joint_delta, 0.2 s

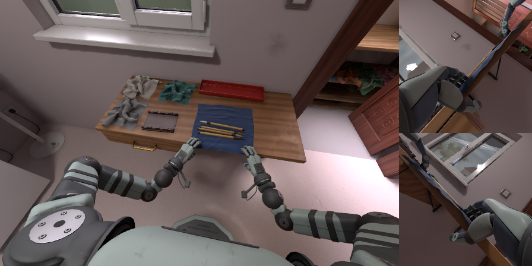R joints 47 51 62 111 -67 15 -133, 461 -130 784, 69 33 -64, 59 26 77, 53, tips 12 7 105, 18 73 106, 3 74 106, -11 72 102. L joints 47 44 62 110 -70 20 -138, 463 88 784, 69 -32 -65, -58 27 -76, 54, tips 13 -7 104, 18 -73 105, 3 -73 105, -10 -72 102. Torso joints 686. Base. Head 10 55. Camera 123 12 1408, 56 10 -82, 17 -98 0

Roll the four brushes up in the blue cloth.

R499498500499500502495496t500501500i500499500m501496499r500498500 L500499500500500501500495t500497500i500503500m500502500r500502500 B500500500
